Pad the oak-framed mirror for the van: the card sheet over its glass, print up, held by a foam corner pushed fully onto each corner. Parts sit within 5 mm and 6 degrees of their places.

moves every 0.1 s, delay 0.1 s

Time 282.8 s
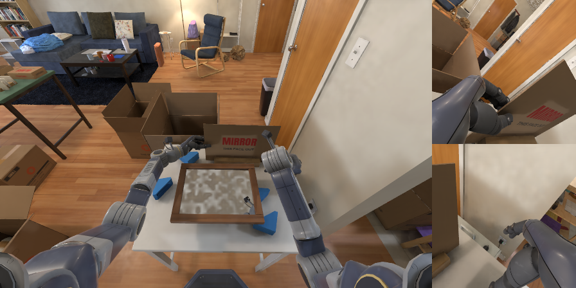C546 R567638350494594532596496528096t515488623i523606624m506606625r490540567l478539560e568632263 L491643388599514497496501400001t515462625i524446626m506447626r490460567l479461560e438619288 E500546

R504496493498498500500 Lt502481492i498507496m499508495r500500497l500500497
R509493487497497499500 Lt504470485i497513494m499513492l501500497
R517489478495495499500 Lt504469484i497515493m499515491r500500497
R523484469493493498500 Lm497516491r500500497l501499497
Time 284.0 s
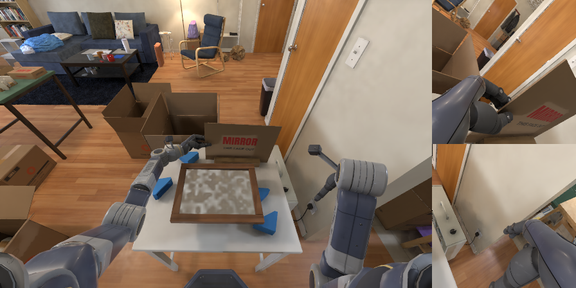C546 R595620314499600503582499557096t515488623i523606624m506606625r490540567l478539560e571633254 L492642388599516497496500400000t517459624i527448625m508447625r490459558l479459552e437619288 E500546

R509493487497497499500e476502516 L507481498500500506500e490501496
R505496490498498499500e479501513 L512474498501500509500
R502499494499499499500e490500506 L517466498501500512500t504469484m497515491r499499499
L525458497501500514500
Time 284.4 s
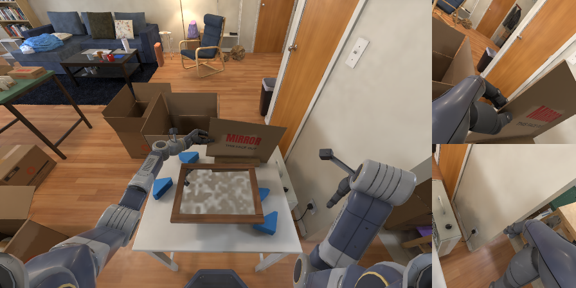C546 R598618310500600500580500559096t515488623i523606624m506606625r490540567l478539560e565634258 L496634387596527497496500400000t516459624i521447625m508447625r490459557l478458551e434619286 E500546

L532453497501500517500
R501499499 L537453497500500519500
L540455497500500519500
L544457497500500519500
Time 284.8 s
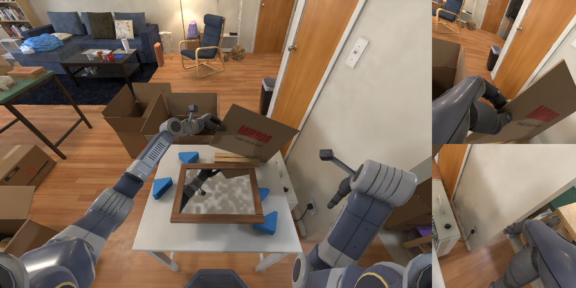C546 R598618310500600500580500560096t515488623i523606624m506606625r490540567l478539560e564634259 L513612387583555497496501400000t516459624i520447625m507447625r490458556l478458551e429607297 E500546

L546459497501499519500
L547459497501499518500
L547460497500500517500e540444529
L544458497500500516500
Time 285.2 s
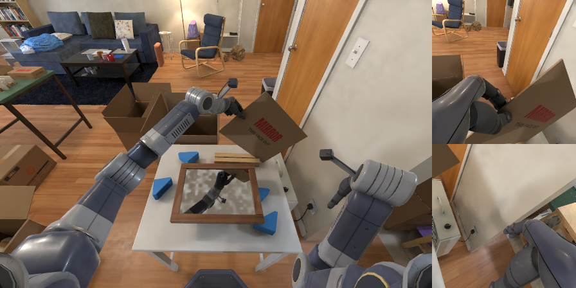C546 R598618309500600500580500559096t515488623i523606624m506606625r490540567l478539560e564634259 L531598386567574498496500400000t516459624i520447625m507448624r490458556l478458551e438592309 E500546

L538454497501499514500
L531452496501499512500
L525451496500500509500t502469483r500499499
L513458493497499505500
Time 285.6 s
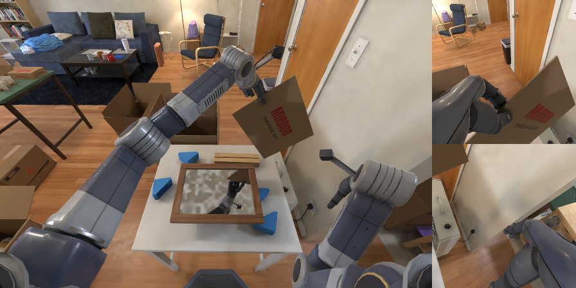C546 R598618309500600500580500559096t515488623i523606624m506606625r490540567l478539560e563634258 L547576385549587498496500400000t516459624i520446625m507448624r490458556l478458551e463562314 E500546

L497471489493496501500
L478489485488493497500
L461505480483491493500e465515507
L451516476480490490500t501470484e452526507
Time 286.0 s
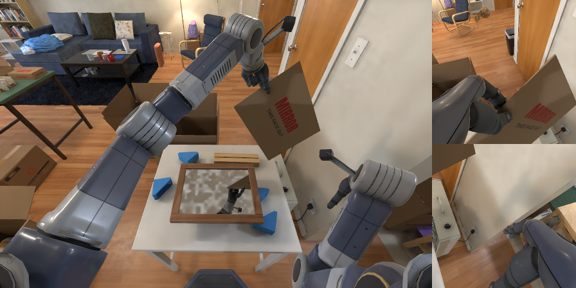C546 R598618310500600500580500559096t515488623i523606624m506606625r490540567l478539560e563634259 L542569380551585490504486401000t516459624i520446625m507448624r490457556l478458551e463557314 E500546

L448520475478490488500e451534502
L449523474477490488500e455537497
L451526475477489488500e458538492
L453530475477489488500
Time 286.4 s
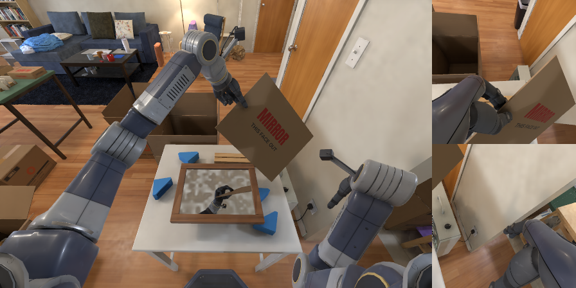C546 R598618309500600500580500559096t515488623i523606624m506606625r490540567l478539560e564634259 L519579367570566473515450415000t516459624i520446625m507448624r490457556l478458551e438575314 E500546

L454532476477489488500
L455534476478490489500
L456535476479490489500
L457537476480490489500
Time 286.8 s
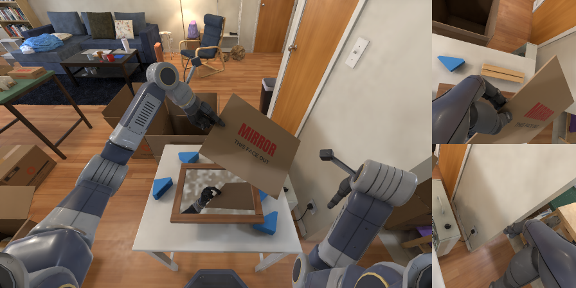C546 R598618309500600500580500559096t515488623i523606624m506606625r490540567l478539560e564634259 L500593357584543468517423439000t516459624i520446625m507448624r490457556l478458551e425595303 E500546

L458539477481491490500t500470484m498513493e479539464
L459541477482492491500e482535463
L461541477483493491500
L463540478485493492500i499514494m496515491
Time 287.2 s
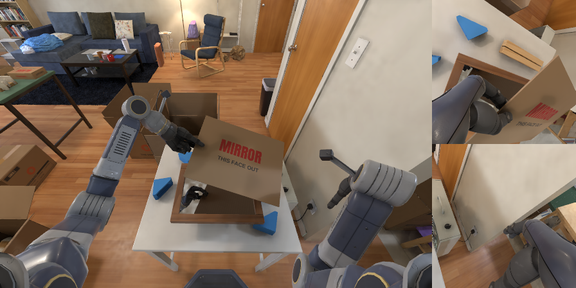C546 R598618310500600500580500559096t515488623i523606624m506606625r490540567l478539560e564634259 L485608349593524471512408461000t516459624i521447625m509448624r490457556l478458551e418608291 E500546

L465537479486493493500
L468534481487494494500
L472531483489495495500m499514492
L475529485491496495500e496509478
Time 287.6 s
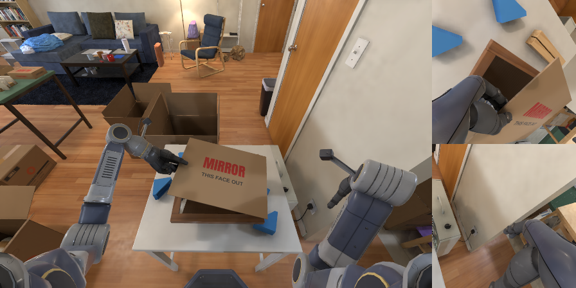C546 R598618310500600500580500559096t515488623i523606624m506606625r490540567l478539560e564634259 L469625340597507478503401484000t515459624i521446625m505448624r490457556l478458551e417622273 E500546

L476527486492496496500t500470484m500513493e491504480
L477525487493497496500i499515493m501511494e494504483
L479524487493497497500e499505487
L485517490494498498500e500504491
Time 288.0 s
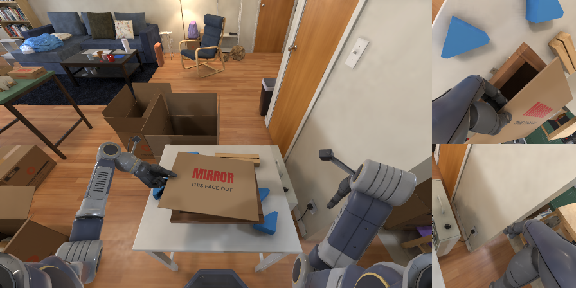C546 R598618310500600500580500559096t515488623i523606624m506606625r490540567l478539560e564634259 L460635335599499483498400494000t514459623i520446625m503448624r490457556l478458551e415624266 E500546

L494507495498499499500e500501497
hold
hold
L500499499500500500500
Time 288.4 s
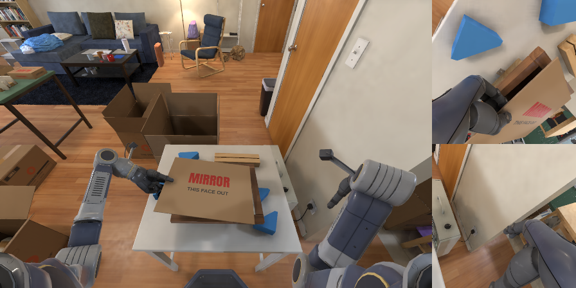C546 R598618310500600500580500559096t515488623i523606624m506606625r490540567l478539560e564634259 L457638333599497485497400498000t514459623i520446625m502448624r490457556l478458551e415625263 E500546

hold
L499500499t500470485i500516493m503511495
L497503497499499499500
L494506496498499499500t499470484i499514494m501512493e496499496
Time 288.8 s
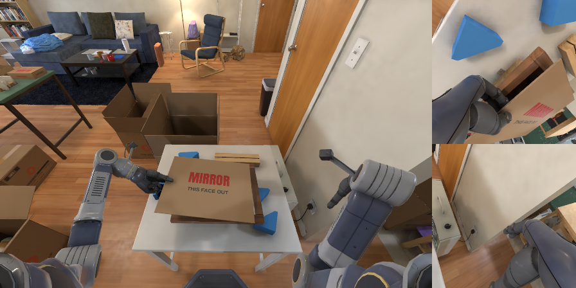C546 R598618310500600500580500559096t515488623i523606624m506606625r490540567l478539560e564634259 L456639333599497485496400498000t514460624i525449624m507447626r490457556l478458551e415625263 E500546

L496505496i498506498m498516491e495499498
hold
Lt502469484m501514492
Li497508496m498516490
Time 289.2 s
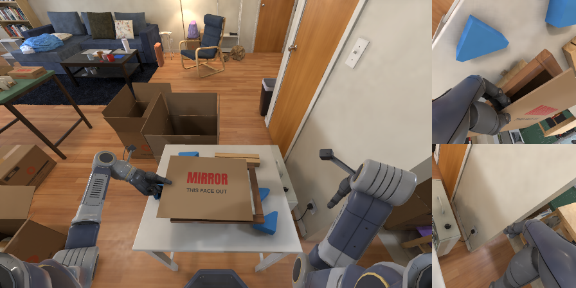C546 R598618310500600500580500559096t515488623i523606624m506606625r490540567l478539560e564634259 L455640332599496486496400500000t512459623i525448625m509447625r490457556l478458551e414625262 E500546

Lt503470484m496517489
hold
R499500499499498500500t500503501i500496501m500498500 L500501500500499500500t504471485i498507497m497517490
R498501499499494499500t500512503i500491503m500494501r500501498l501500498 L500504501500498500500t504472486m498516492
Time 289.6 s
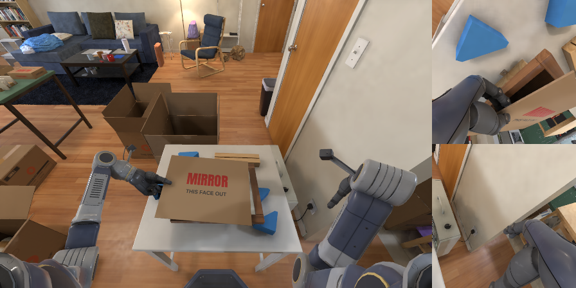C546 R598618310500600499580500560096t515488623i523604625m506606625r490540567l478539560e564634259 L455640332599496486496400500000t511459623i524448625m506446625r490457556l478458551e414625262 E500546

R496503498499488499500t500504501i500496501m500498500r500500499l501500500 L501510501500497501500t505473487m499515492
R494505497499482498500t500499500i500501500m500499500 L501517500500498502500
R492505497498477497500r500500501 L500519499500499502500m500514492
R490506497498473497500 L500516499500500502500t506474488m503511495
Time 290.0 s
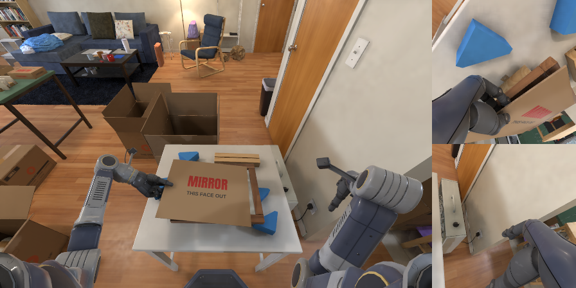C546 R596620309504600497561500579095t515492624i523601626m506603626r490540566l479539559e562635255 L455647333599498489498400500000t511459623i525447625m501447625r490457556l478458551e416626261 E500546

R490507498498471497500 L501513499
R490507497499470496500 L501508499500500501500
R490507497500470496500 L500504499t502487495i498505498m501506497
R489508496500471496500 Lt500501500i500501500m499501499
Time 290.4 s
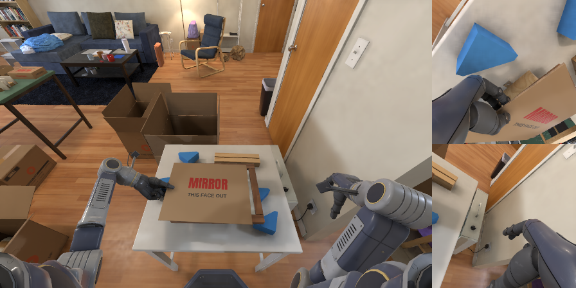C546 R591623308511599499520499598096t515491624i523602626m506603626r490540566l479539560e559636249 L455651333599500489500400500000t512459623i525446625m504446626r490457556l478458551e416626261 E500546

R490508496500471496500 Lt500502500i500499500m499499500
R490507496500470496500 Lt500502500i500497500m499498500
R490507496500470496500 Lt500503500i500496500m499496500
R490508496501471496500 Lt501505500i500495500m500494500r500501502l500501502
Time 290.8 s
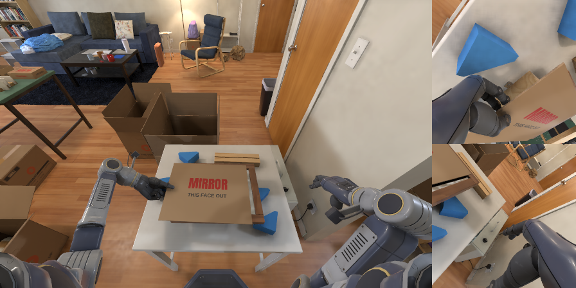C546 R587627307517598505475499597096t515491624i523602626m506603626r490540566l479539560e558636247 L455651333599500489500400500004t511462624i525443625m502443625r490457556l478458551e416626261 E500546

R490508496502471497500 L498499499500500501500t502508500i500493500m501492500r500500503
R491507496502471497500 L494499499500500502500t502511501i499489500m502490500r500501503l501503503
R492506496502474497500 L491499499500500503500t502509501m502492500r500502507l501502503
R493505497502479498500 L489498499500500504500m502495500l501502503
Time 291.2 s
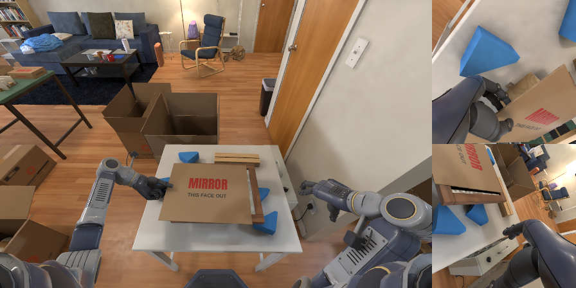C546 R582630306517597516436499577096t515491624i523602626m506603626r490540566l479539560e558636246 L453651333599503489503400500026t514473624i524432625m504432625r490459561l479461555e415626261 E500546

R495504498502483498500e508499495 L489498500500500504500m502498500l500500502
R496503498502485498500e513499490 L489499500500500503500r500500502l500500502
R496504497502483499500e515499488 L491499499500500503500
R494505496502480499500e517498488 L492498499501500503500r500500501l501500502
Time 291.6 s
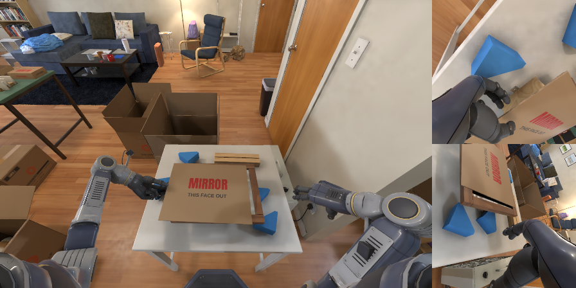C546 R580632306515596523418499557096t515491624i523602626m506603626r490540566l479539560e562636243 L448651333599508489508400500030t514475625i524431625m506431625r490460565l478462558e413625261 E500546

R494506496502479498500e519497488 L493498499501500503500t501503500i500497500m500498500
R493507496503476499500e521496487 L494495499t501511500i500489500m500489500
R492507496503473500500e525494487 L494490499t500519500i500481500m500481500l500499501
R492507496504471500500e527492489 L494485500503503503500t500524500i500477500m500476500
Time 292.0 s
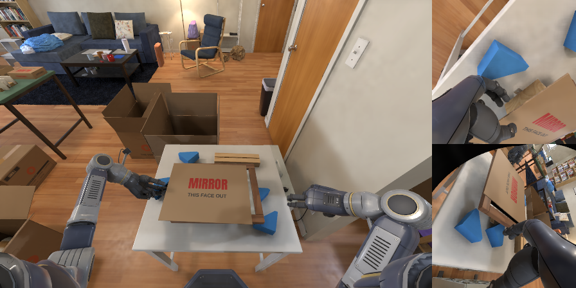C546 R576635305507595531403499524096t515491624i523602626m506603626r490540566l479539560e571634237 L445649333599511489511401500051t515486625i524419626m506419626r490460566l479461559e412624261 E500546

R492507497505470500500e528491491 L494483500507507507500t500525499i500477500m500475500
R492507497504470501500e529490494 L496485500512512511500t500518498i499484499m500483500
R492508497504471501500e529489497 L499489501515515514500m500491499
R492508497505471501500e529487499 L501491501516516515500i500497499
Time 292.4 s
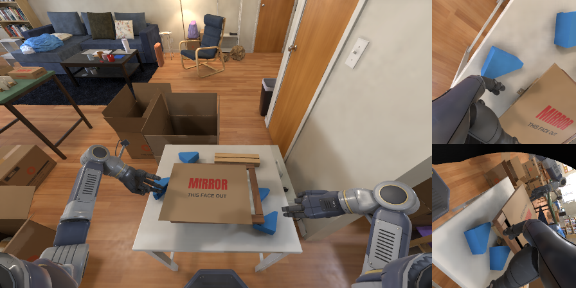C546 R572638304490592537402499478096t515491624i523602626m506603626r490540566l479539560e584630234 L443644333593529476525405481096t515512623i523395625m506395626r490460566l479461560e408621263 E500546

R492508497504471501500e529485502 L501492500517516515500i500499500
R492509498504470502500e533481504 L501493499517517516500
R492511498504470502500e538476506 L502494499517517516500
R492514498504471502500e539472509 L503495499517516515500
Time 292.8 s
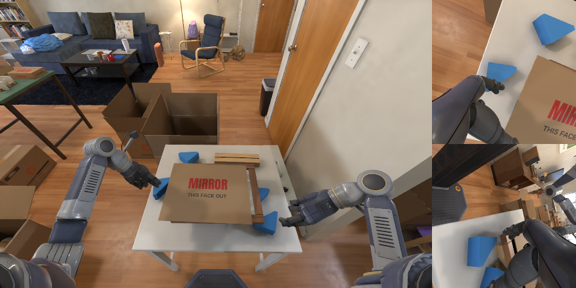C546 R568642304474590535419499441096t515491624i523602626m506603626r490540566l479539560e594624235 L443642333577554466536419453096t515512623i524394624m506394625r490460566l479461560e406619264 E500546

R493516498503473503500e535471514 L504496499517516515500
R494518498502477503500e526476516 L505497498517516515500e495498495
R495518499502482502500e517482515 L505498498517517516500
R496514499502488502500e510489511 L504499498517517516500
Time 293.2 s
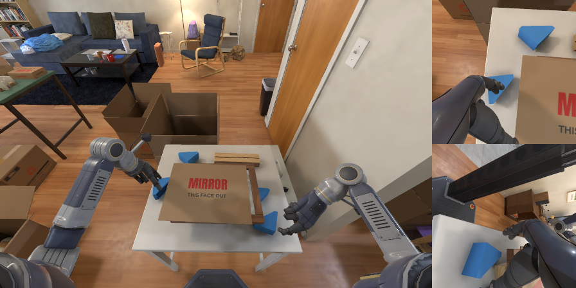C546 R564649303459588525447499415096t515491624i523602626m506603626r490540566l479539560e609612240 L443642333552579467537444426096t515512623i524394624m506394625r490460566l479461560e404618262 E500546

R498510499501494501500e505493506 L505499497516516515500
R500506499e503496503 L505499496516516515500
L504500496517516515500
L504500497517516515500
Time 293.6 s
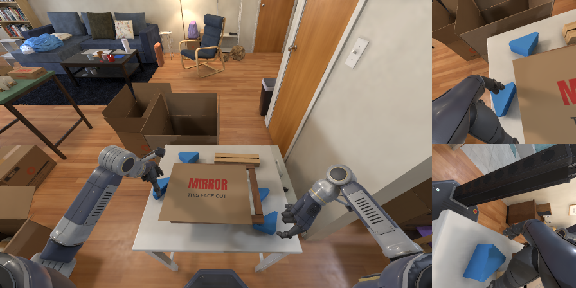C546 R564653303456587522454499411096t515491624i523602626m506603626r490540566l479539560e612609244 L444642333520596482524478405096t515512623i524394624m506394625r490460566l479461560e403620255 E500546

L504500497516515514500
L503500497512512511500
L503501497508508508500
L502507498504504504500
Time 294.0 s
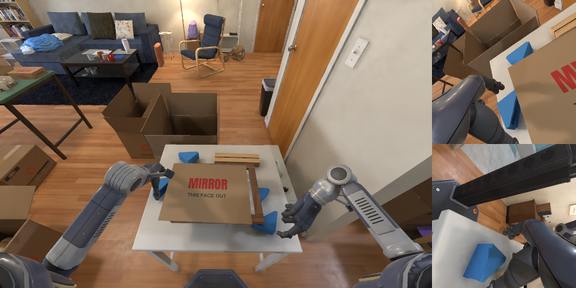C546 R564653303456587522454500411096t515491624i523602626m506603626r490540566l479539560e612609244 L445643332501600499508499400096t515512623i524394624m506394625r490460566l479461560e404621248 E500546

L501513499e501501493
L503516499e502502494
L506516499
L510510499
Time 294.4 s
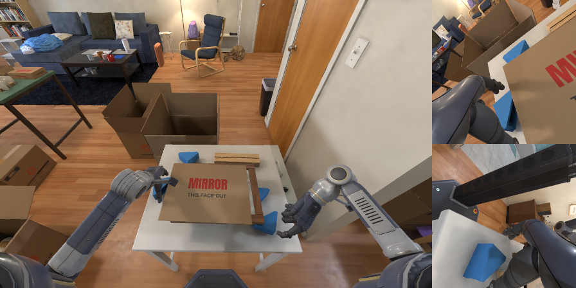C546 R564653303456587522454500411096t515491624i523602626m506603626r490540566l479539560e612609244 L447648332500600500506500400096t515512623i524394624m506394625r490460566l479461560e404622245 E500546

L513503499
L515500499
L515500499
L514500499
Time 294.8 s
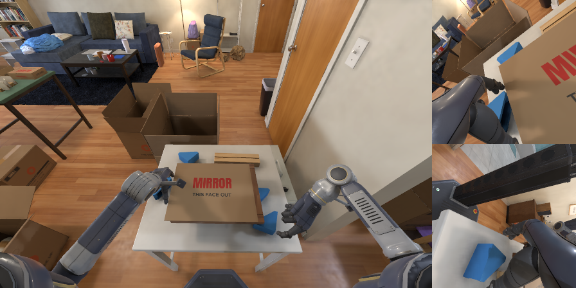C546 R564653303456587522454500411096t515491624i523602626m506603626r490540566l479539560e612609244 L453650332500600500507500400096t515512623i524394624m506394625r490460566l479461560e408624248 E500546

L513499498
L509499499
L504499499
L500493499t501500500
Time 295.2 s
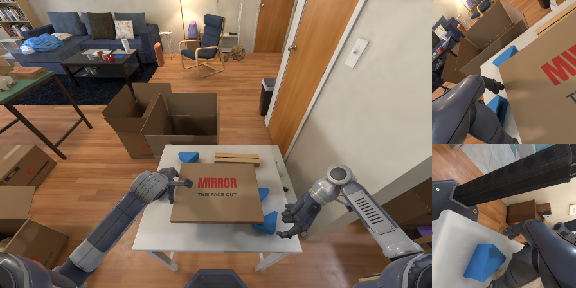C546 R564653303456587522454500411096t515491624i523602626m506603626r490540566l479539560e612609244 L457650332500600500507500400096t514512623i523394624m506394625r490460566l479461560e410625250 E500546

L498485499i501500500
L497481499
L497480499t500497501i500503501m500504500
L493487501
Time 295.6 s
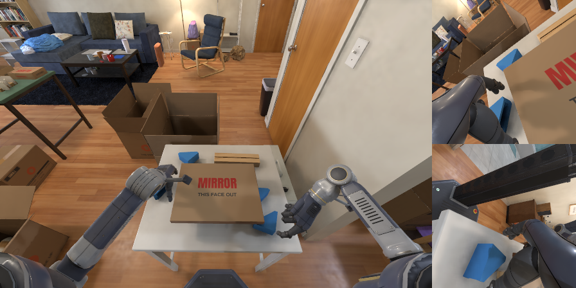C546 R564653303456587522454500411096t515491624i523602626m506603626r490540566l479539560e612609244 L456643332500600500507500400096t515512623i524395624m506395625r490460566l479461560e409624254 E500546

L487496504e492495500
L489501503
hold
hold
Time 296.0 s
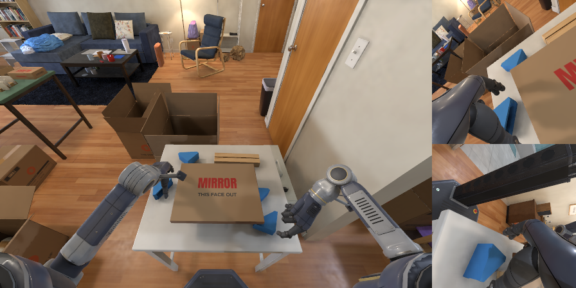C546 R564653303456587522454500411096t515491624i523602626m506603626r490540566l479539560e612609244 L453642334500600500507500400096t515509624i524397625m506397625r490460566l479461560e407623253 E500546

hold
L483502506
L465506512
L458508514
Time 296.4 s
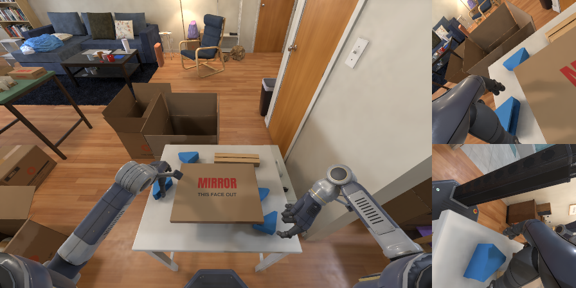C546 R564653303456587522454500411096t515491624i523602626m506603626r490540566l479539560e612609244 L445643337500600500506500400096t515509624i524397625m506397625r490460566l479461560e405622251 E500546

L462510513e489493490
L472509510
L483507506
L492504502
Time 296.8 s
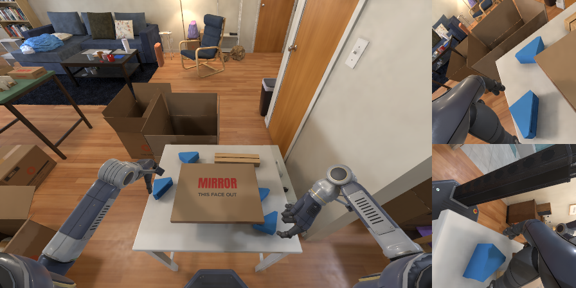C546 R564653303456587522454500411096t515491624i523602626m506603626r490540566l479539560e612609244 L433647341500600500506500400096t515509624i524397625m506397625r490460566l479461560e402620248 E500546

hold
L500499499
hold
R499500499 L500500499i500501500
R498505500e503497503 L500505499
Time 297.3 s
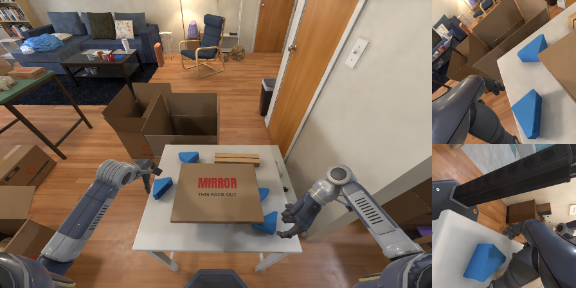C546 R564654303456587522454500411096t515491624i523602626m506603626r490540566l479539560e612609244 L432648341500600500507500400096t515509624i524397625m506397625r490460566l479461560e402620247 E500546

R496512501500499500500t500502501i500498500m500498500e505494505 L500511499
R494518502t500507502i500499500m500497500r500500499e501498506 L500518499
R492521503501500500500t500502501i500499500m500498500r499500500e496504506 L499523500t500498500i500501500m500501500
R491519504t500507502i500497501m500497500r500500499l500500499 L499524499t500494502i500503501m500503501
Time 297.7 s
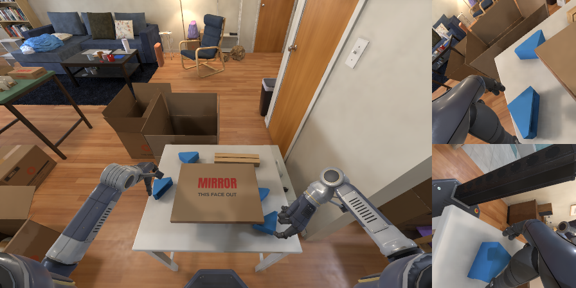C546 R561661304455587522455500411090t515496625i523601626m506600626r490540566l479539560e612608246 L432655342500600500506500400095t515508624i523398625m506398625r490460566l479461560e404622245 E500546

R492515503t500498499i501500500m501500500r500500501l500499500 L499521499t500499500i500501500m500501500
R494511502t500504501i500497501m500497500r500500499l500500499 L500518499m500501500
R496507501t500499499i500499499m500496500r500500501l500500501 L500515499t500501500
R498503500t500508499i500491499m500489500 L500510499
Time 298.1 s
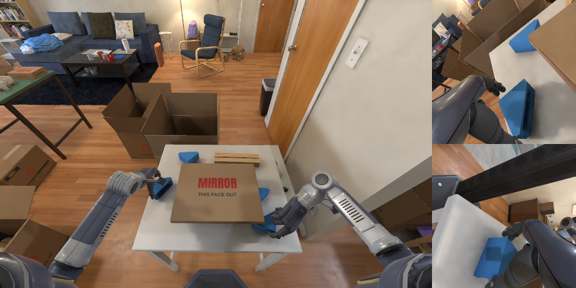C546 R558666305455587523455500411084t516498626i523597626m506597626r490540566l479539559e610611248 L432664342500600500507500400092t515507624i523400625m506399625r490460566l479461560e407624242 E500546

Ri500492499m500488500 L500506499t500496500i500504500m500504500
Rt499508499i500490500m500495500 Lt500489500i500512500m500512500
Rt499503501i500501501m500498500r500500499l500500499 Li500512500m500512500
Rt500516501i500497500m500494499r500500497l500500497 Lt500491499i500510500m500511500
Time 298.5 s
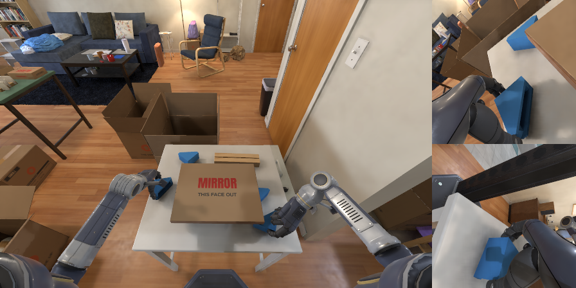C546 R558667305455587523455500411076t515500624i524590626m506592626r490540567l479539560e610611248 L432666342500600500507500400076t515500625i524408625m506410625r490460566l479461560e408625242 E500546

Rt502527500i499491500m500488498l501500497 Lt500496501i500501501m500499500
Rt502528499i499488500m500485498r500500497l501501497 Lt501483502i499505501m500503500r500499498l500500498
Rt501529498i499486500m500482498r500500497l501501497 Lt502472500i499512501m500509499r500500497
Rr500500497 Lt502472499i499515500m500513498r500500497l501500497
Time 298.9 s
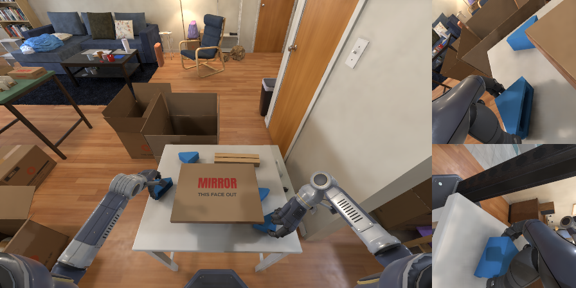C546 R558667305455587523455500411073t516504625i523591626m506592625r490540563l479540556e610611248 L432665342500600500507500400074t515498625i523408626m506409626r490459565l479461558e408625242 E500546

Rr500500497l500500498 Lt501472498i499516500m500514498r500500497
Rm500483498r500500497l500500498 Li499517500r500500497l501499498
Li499516500r500500497l500500498
Rr500501498l500501498 Lr500500497l500500498
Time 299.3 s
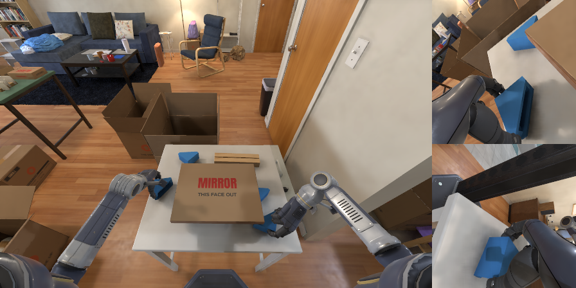C546 R558667305455587523455500411073t516503625i523590626m506591625r490540559l479540553e610611248 L432665342500600500507500400073t515497625i524409626m506410625r490460561l479460555e408625242 E500546

hold
Lt502472498r500499497l500499498
Rr499501498l500501499
hold
Lr500499499l500499498
